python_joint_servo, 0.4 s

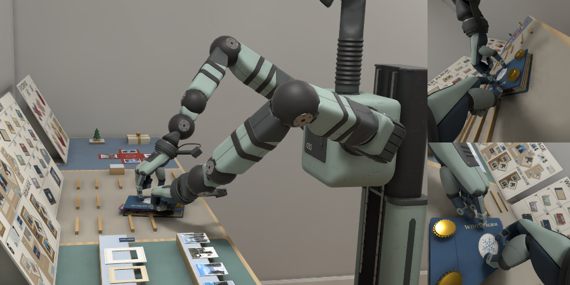R joints 128 13 38 103 27 7 -23, 554 -58 34, 1 1 -100, 93 36 1, 20, tips 12 16 104, 13 61 105, 5 36 59, -8 34 53. L joints 116 29 32 104 -15 2 -75, 535 34 8, 19 -31 -93, -48 80 -37, 0, tips 27 -66 79, 24 -93 102, 5 -34 54, -8 -32 49. Torso joints 607. Base. Camera 728 1394 469, -22 -96 -19, -97 22 3
right.servo_j([2.239, 0.229, 0.670, 1.798, 0.463, 0.114, -0.404])
right.gripper.move(0.020)
right.move_thumb(0.012, 0.016, 0.104)
right.move_index(0.013, 0.061, 0.105)
right.move_middle(0.005, 0.036, 0.059)
right.move_ring(-0.008, 0.034, 0.053)
left.servo_j([2.016, 0.502, 0.557, 1.814, -0.268, 0.038, -1.307])
left.gripper.move(0.000)
left.move_thumb(0.027, -0.066, 0.079)
left.move_index(0.024, -0.093, 0.102)
left.move_middle(0.005, -0.034, 0.054)
left.move_ring(-0.008, -0.032, 0.049)
torso.move(0.607)
base.move(0.000, 0.000, 0.000)

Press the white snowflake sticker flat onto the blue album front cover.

right.servo_j([2.246, 0.229, 0.672, 1.800, 0.465, 0.110, -0.403])
right.move_thumb(0.013, 0.017, 0.104)
right.move_index(0.013, 0.062, 0.105)
right.move_middle(0.005, 0.036, 0.063)
right.move_ring(-0.008, 0.034, 0.055)
left.servo_j([2.014, 0.497, 0.556, 1.813, -0.263, 0.038, -1.306])
left.move_thumb(0.028, -0.066, 0.080)
left.move_index(0.024, -0.088, 0.103)
left.move_middle(0.005, -0.033, 0.054)
left.move_ring(-0.008, -0.032, 0.050)
